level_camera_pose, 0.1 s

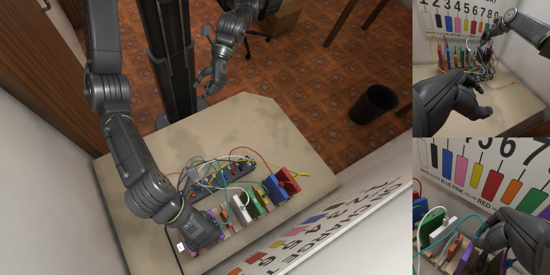R 25 563 37, 34 93 16, 57 -7 -82, 2, tips 13 29 104, 13 48 105, 6 38 53, -8 36 47, -19 35 42. L -18 555 421, -71 66 -25, -42 -10 90, 19, tips 12 -17 105, 13 -61 105, 6 -37 62, -8 -34 56, -18 -32 50. Base. Camera 759, 1 90 43, 100 -1 0
R506641259534593516557493418002t500500500i500500500m500500500r500500500l500500500 L496639355429566475458490590019t500500500i500500500m500500500r500500500l500500500 B500500500

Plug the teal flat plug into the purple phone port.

R507642259532594514554494416000t503523490i505477488r500499500l501500501 Ll501500499
